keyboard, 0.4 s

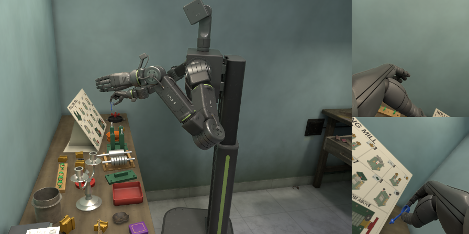R -369 523 1717, -62 78 9, -77 -63 10, 7, tips 13 25 104, 13 52 106, 6 36 57, -8 35 50, -18 34 45. L -247 246 1101, -59 31 75, 78 -1 62, 81, tips 13 10 103, 18 -89 104, 3 -89 105, -11 -90 102, -24 -88 86. Base. Camera 689, 2 33 94, 100 -5 0

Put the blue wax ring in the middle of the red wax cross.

R> a5 f16 w80 i5 e3 l3 x7
